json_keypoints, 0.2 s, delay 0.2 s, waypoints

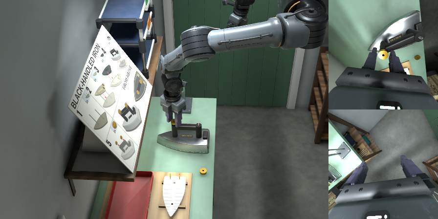R 245 -370 1021, 27 0 -96, -47 -87 -13, 94. L 482 130 931, 0 0 -100, -80 61 0, 36. Base. Camera 325 1468 2178, 11 -74 -66, -99 -9 -6
{"right": {"points": [212.3, -369.4, 1136.6, 271.8, -319.9, 1028.6, 218.4, -419.5, 1013.7]}, "left": {"points": [482.0, 130.0, 1050.7, 460.0, 146.8, 930.6, 504.5, 112.9, 930.7]}, "base": [0.0, 0.0, 0.000]}

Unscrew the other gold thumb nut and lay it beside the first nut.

{"right": {"points": [212.2, -369.4, 1137.7, 271.7, -320.0, 1029.7, 218.3, -419.6, 1014.9]}, "left": {"points": [482.0, 129.6, 1050.9, 474.1, 135.5, 930.9, 490.1, 123.5, 930.9]}, "base": [0.0, 0.3, 0.000]}
